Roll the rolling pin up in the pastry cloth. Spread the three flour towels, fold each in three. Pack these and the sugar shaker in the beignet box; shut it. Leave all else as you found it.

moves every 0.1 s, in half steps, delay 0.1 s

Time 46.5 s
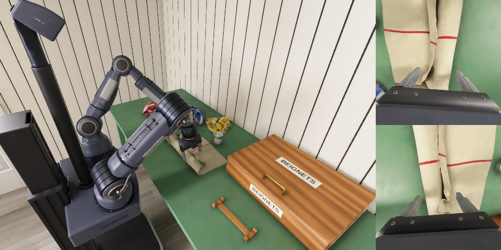C534 R504691460512599507584486552090e486583395 L481690496512599507416514447091e416578500

R501526502 L501528502
R503526500500500500496 L501526502500500500496
R499516498 L499516498
R495506496 L496504498
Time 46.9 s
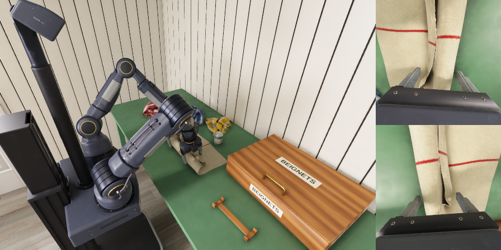C534 R504697460512599507584486552090e488586398 L481697496512599507416514447090e420582501

R492498496 L492498496502500499496
R492498496500500500496 L492498496
L494500495500500500496
R495500496500500500496 L495500496
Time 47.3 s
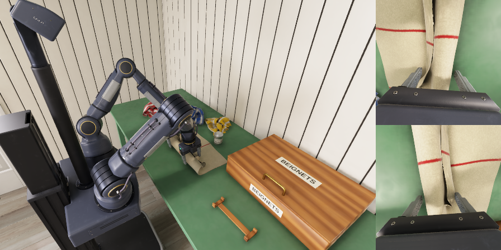C534 R503697459512599507584486552082e488586398 L480697495512599508416514447078e420581500

R494500495 L492500496500500500496
R492500496502500499496
L496498498500500500496
R499498498500500500496
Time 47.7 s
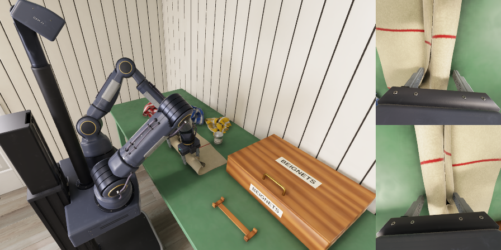C534 R502697459512599508584486552074e487585398 L479697495512599507416514448070e420581500

R499498498 L497500500500500500496
R499498498500500500496
L499498498500500500496
R499500498500500500496 L499498498
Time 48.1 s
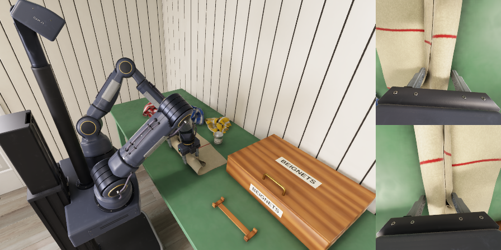C534 R502697459512599508584486553066e487585398 L479697495512599507416514448062e420581500

L499498498500500500496
R497498500500500500496
L499500498500500500496
R499498498500500500496
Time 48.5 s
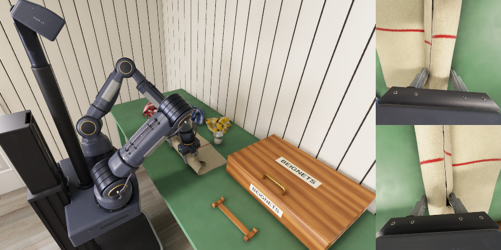C534 R502697459512599508584486553058e487585398 L479697495512599507416514447054e420581500

L497498500500500500496
R500500500500500500496
L499498498500500500496
R497498500500500500496
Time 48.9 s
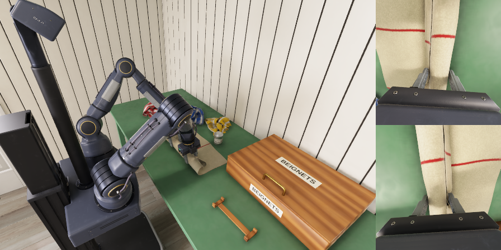C534 R502697459512599507584486553050e487585398 L479697495512599507416514447047e420581500

L500500500500500500496
R499498498500500500496
L497498500502500499496
R500498500502500499496
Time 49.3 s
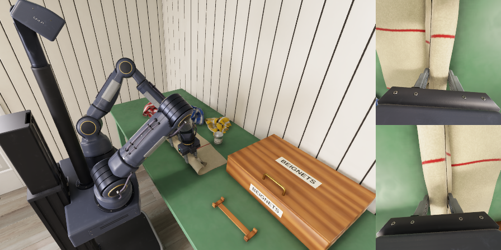C534 R502697459511599507584486553045e487585398 L479697495512599507416514447046e420581500

L499498498500500500505
R499498498499502498496
hold
R497500500500500500500 L497498500
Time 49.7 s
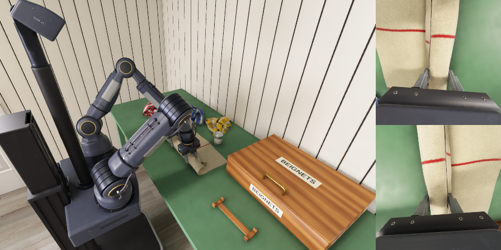C534 R502697459512599507584486552045e487585398 L479697495512599507416514447046e420581500

hold
hold
hold
R495490496492502513500 L493490497492500513500
R491480494484502526500 L488480494484500526500
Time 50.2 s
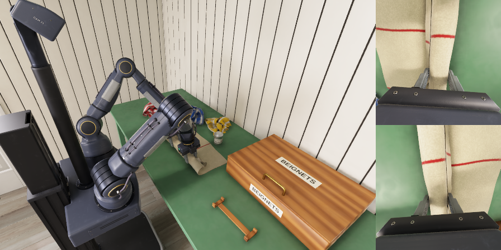C534 R502697458511599506584487553045e487585398 L479697494511599507416513447046e420581500

R490474493481500531500 L487474492481500531500
R489474491481500531500 L486474491479500532500
R487482492481500531500 L487482492481500531500
R487490492481500531500 L487494492481500531500
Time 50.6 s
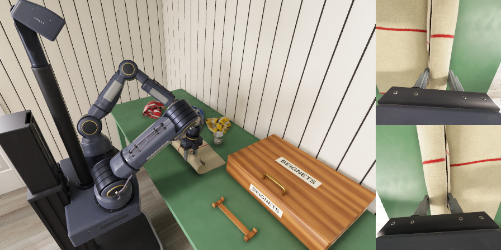C534 R499692457488599493584514553045e492590397 L477692493488599492416485447046e421586505

R487494492479500532500 L489496491481500531500
R487494492481500531500 L487496492481500531500
R487496492481500531500 L487494492481500531500
R488494494481500531500 L490494493479500530500
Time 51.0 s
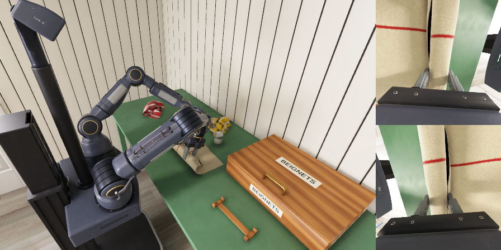C534 R497691456465591478577541549045e496599402 L474691492465591478423458452046e428595508

R488494494479500532500 L488494494481500531500
R490494493481500531500 L488494494481500531500
R490494493481500531500 L490494493481500531500
R491494494481500528500 L491494494481500528500
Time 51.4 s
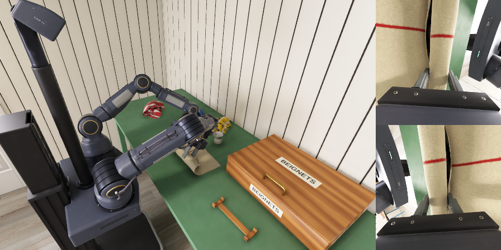C534 R495690454445576466564565541045e499610409 L472690490445576465436435460045e435606509

R500500500489500515500 L500500500
R509506506 L509506506
R513508508500500497500 L513508508503502498500
R514510509504500495500 L514510509504502495500
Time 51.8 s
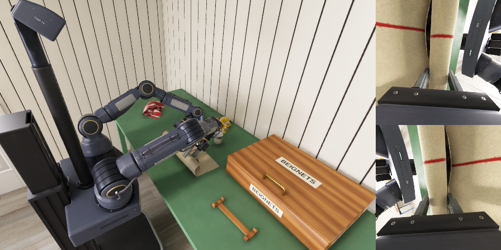C534 R496691455438568461558573536045e500618414 L473691491438568461442427464045e439614509

R514510509506500491500 L514510509506500491500
R513510508507502490500 L513510508507500490500
R512510506507502490500 L512510506509500489500
R512510506506500488500 L512510506506500488500
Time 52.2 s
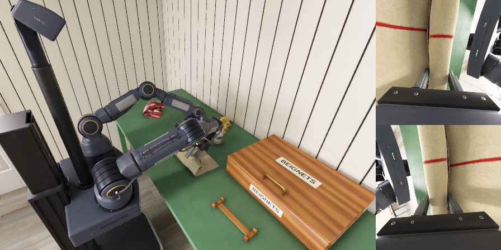C534 R500694457443574465563567539045e500618414 L477694493443574465437433461046e440615508

R506506505504500492500 L506506505504500492500
hold
hold
hold
hold
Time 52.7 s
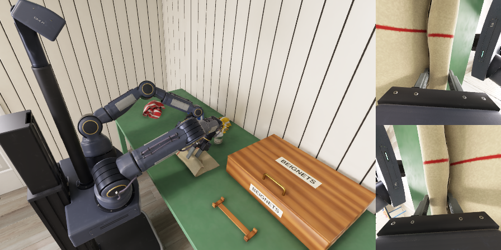C534 R501695458446577466565564541045e500618414 L478695494445577466435436459046e440614508

R492494496498500504500 L492494496498500501500
R486490491496500505500 L486490491496500505500
R482492488 L482492488
R479496485 L478496486
R478498486 L478496486
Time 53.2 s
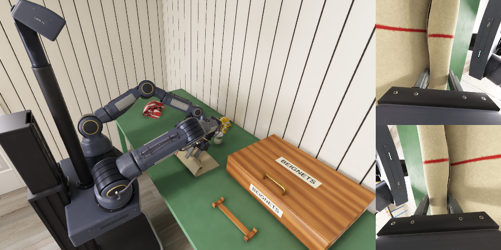C534 R498694457444575465563566540045e500617413 L476694492444575465437433460046e439613508

R478496486498502501500 L478496486
R478498486 L478498486
R481498487500500500500e504494485 L479498485
R489502491504500495500 L487502492502500496500
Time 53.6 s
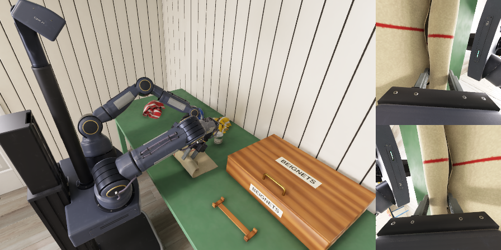C534 R494694454443574465563567539045e500613410 L471694490444575465437433460046e437609509

R495506496506500491500 L496504498506500491500
R499508498507500490500 L500506500506500488500
R500508500507500490500 L499506498507500490500
L499504498504500492500
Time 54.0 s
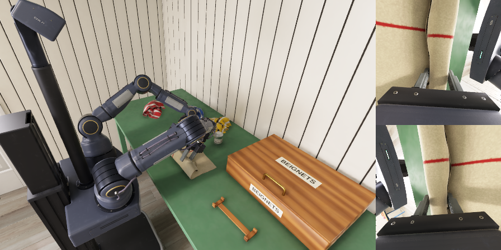C534 R493695453448579467567562542045e500610407 L470695489448579467433438458046e435606510

hold
hold
hold
R497498500 L500496500
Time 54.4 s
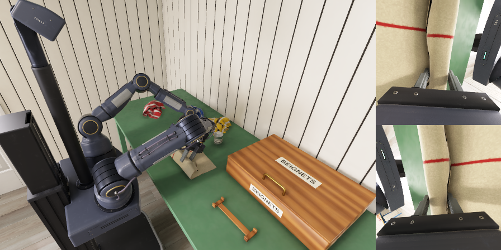C534 R493696453450581469568559543045e500609407 L470696489450581468432441457046e434605510

R497496500502500499519 L498494501502500499519
R499492498 L497492500
R499492498500500500500 L499492498
R499494498
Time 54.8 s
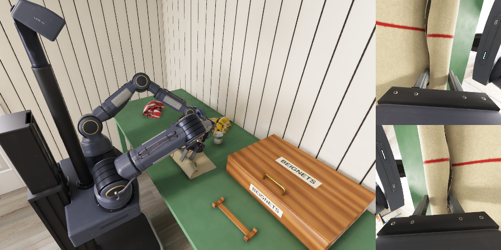C534 R493695453450581469569558543063e500608406 L470695489451581469431442457048e433604510

R500496500500500497506 L500494500502500499522
R501492502508500487500 L501490502508500487500
R505486504514500475506 L505488504516500474505
R506478505519500469500 L508480504519500469500
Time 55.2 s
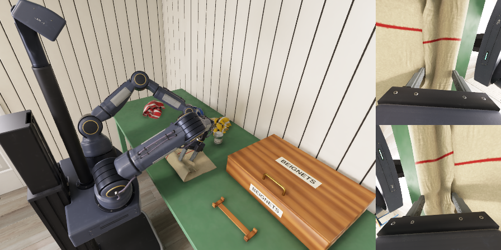C534 R494693454458587474574549546075e498603404 L471693489459587474426451454075e430598509

R506480505521500468500 L506480505519500469500
R504488502521500470500 L502488503519500469500
R499498498519500472500 L497498500521500470500
R498502497519500469500 L496502498521500470500
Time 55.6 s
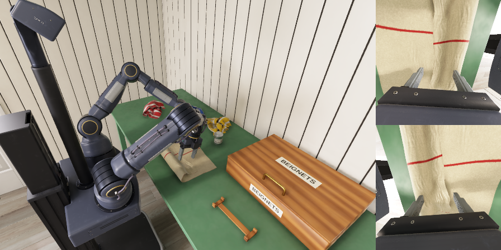C534 R495691454480597487582524552075e493591397 L472691490480597488418477448075e421586506

R496500498519500469500 L496500498518500470500
R496500498518500470500 L496500498518500470500
R498500497518500470500 L496500498519500472500
R496500498519500469500 L495502496521500470500
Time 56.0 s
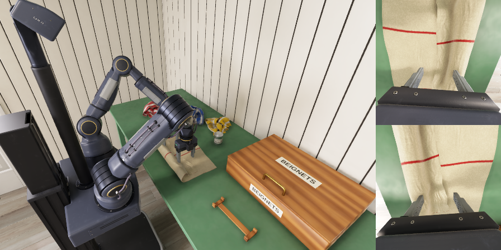C534 R494691454500600499585501553075e488584394 L471690490500600500415499447075e416580502

R495504496519500469500 L495508496519500469500
R494508495518500470500 L493512497519500469500
R494512492518502470500 L492516499521500470500
R494514492518502470500e454476528 L489520498519498472500
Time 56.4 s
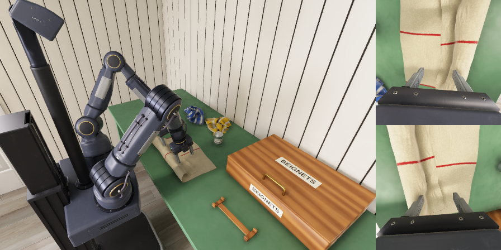C534 R494689454522597513582474551074e478575393 L472688489522597513418525449072e411572494

R494506495517500473500e455480530 L489520498519498472500e529482383
R496494498513500481500e463482524 L498498497514500478500e520484392
hold
R500500500502500496500 L500498500502500496500
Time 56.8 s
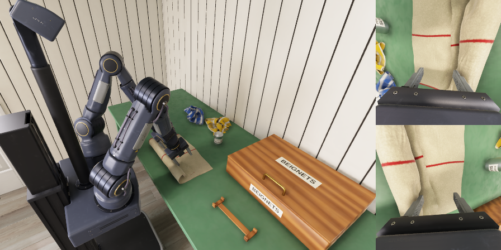C534 R493690453536590523577457548075e469571398 L470690489536590523423543452075e414567474

R501500502
L501498502
hold
hold
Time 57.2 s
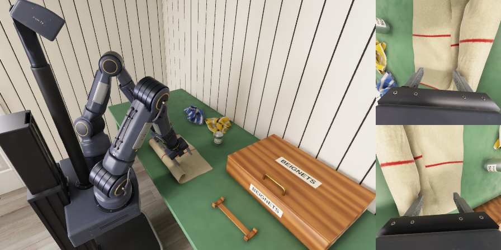C534 R493690453537590524576456548075e469571399 L470690489537590523424543452075e414567472

R508486504497500502500 L512486506500498503500
R514472509495500506500 L518472512497498507500
R505462504494500509497 L507462507496500508500
R491458494493500510500 L490458497493500510497
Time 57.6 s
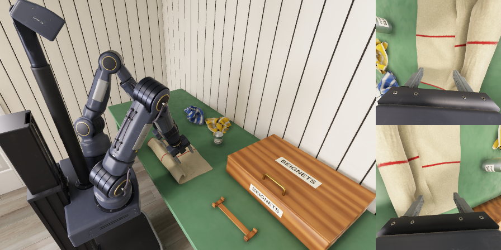C534 R495687454534592521578460549075e469570397 L472687490534592522423540451075e411567479

R483458490493500510500 L483458490493500510500
R484462492494500512500 L485462489493500510500
R490476493 L490476493496500508500
hold
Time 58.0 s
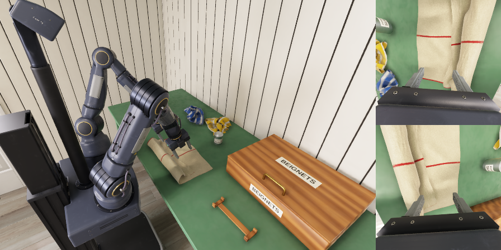C534 R492678453527595517580469550072e469568388 L469678488527595517420532449072e402565488

hold
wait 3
L499498498
R497498500e499508496 Le494506502
Re496514488 Le485514503
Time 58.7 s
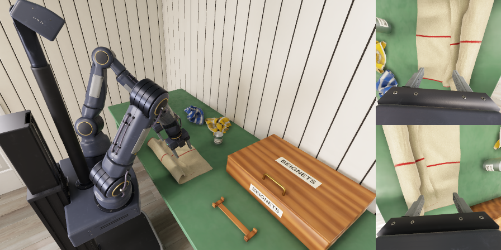C534 R492678452527595517581469550072e469568387 L469678488526595517420531449072e401565488

Re494520485 Le481520504
Re492522481 L500496500e477524502
Re489528481 Le474528502
Re488530479 Le472532503
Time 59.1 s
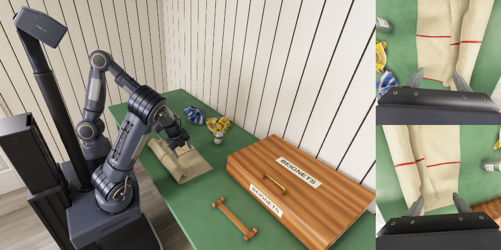C534 R492678452527595517581469550072e468572383 L469678488526595517420531449072e397569489

Re488532479 Le472534503
Re489532481 Le476534500
Re490532483 Le477532499
Re492528486 L499500498e482530498
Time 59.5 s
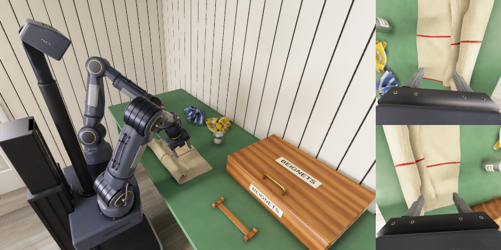C534 R492678452527595517581469550072e464580378 L469678488526595517420531449072e390578489

Re493524490 Le484524499
Re495518494 L499500498e490518500
R499500498 Le494512499
hold
